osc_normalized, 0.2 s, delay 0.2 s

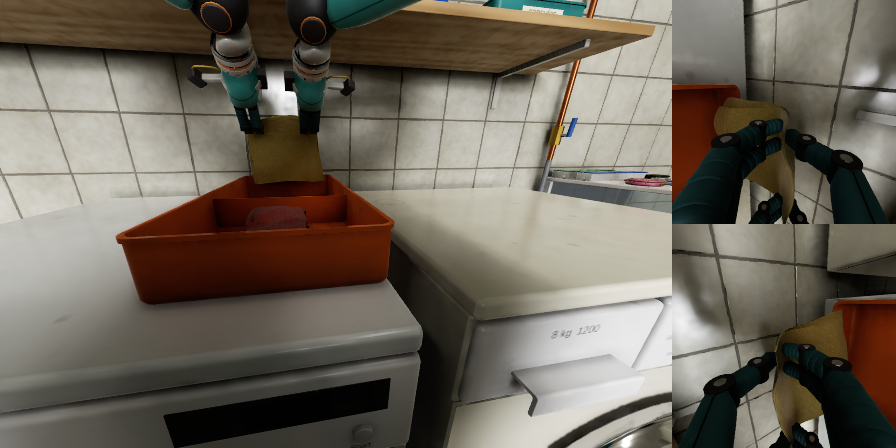R 764 -50 181, 87 0 -49, -49 1 -87, 3, tips 0 -15 147, 12 5 147, -12 6 146. L 758 69 181, 87 1 -50, 50 0 87, 0, tips 0 8 143, 12 -8 146, -12 -8 146. Base. Head -10 18. Camera 190 -16 119, 94 -16 -31, -17 -99 0

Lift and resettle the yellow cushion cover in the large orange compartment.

[-0.047, -0.037, -0.007, 0.002, 0.046, -0.001, 1.00, 0.000, 0.000, 0.000, 0.000, 0.000, 0.000, 0.000, 0.000, 0.000, -0.043, -0.039, -0.006, 0.002, 0.049, 0.004, 1.00, 0.000, 0.000, 0.000, 0.000, 0.000, 0.000, 0.000, 0.000, 0.000, 0.000, 0.000, 0.000, 0.000, 0.000]
